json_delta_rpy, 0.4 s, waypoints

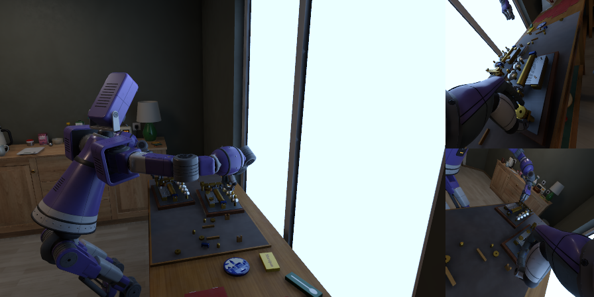R 472 -428 205, 0 0 -100, 18 98 0, 0, tips 17 40 106, 19 51 107, 6 43 68, -10 41 61. L 464 205 96, 2 0 -100, -36 93 0, 30, tips 15 -25 124, 24 -69 125, 6 -70 126, -10 -40 66. Base. Camera -410 -1273 748, 68 68 -27, 71 -70 0

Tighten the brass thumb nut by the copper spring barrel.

{"right": {"position": {"x": 0.2, "y": 0.0, "z": 0.0}, "thumb": {"thumb_x": 0.2, "thumb_y": 1.0, "thumb_z": -0.6}, "index": {"index_x": 0.8, "index_y": -1.4, "index_z": -0.6}, "middle": {"middle_x": 0.0, "middle_y": 0.1, "middle_z": 0.4}, "ring": {"ring_x": 0.0, "ring_y": 0.0, "ring_z": 0.3}}, "left": {"position": {"x": -0.2, "y": -1.0, "z": 1.0}, "rotation": {"roll": -0.7, "pitch": 0.5, "yaw": 31.2}, "grip": 0.30, "thumb": {"thumb_x": 0.2, "thumb_y": -0.1, "thumb_z": -0.5}, "index": {"index_x": 0.0, "index_y": 0.1, "index_z": 0.0}, "middle": {"middle_x": 0.0, "middle_y": 0.5, "middle_z": -0.5}, "ring": {"ring_x": -0.1, "ring_y": -0.9, "ring_z": -0.9}}, "base": {"forward": 0.1, "left": 0.2, "turn_left": 0.0}}
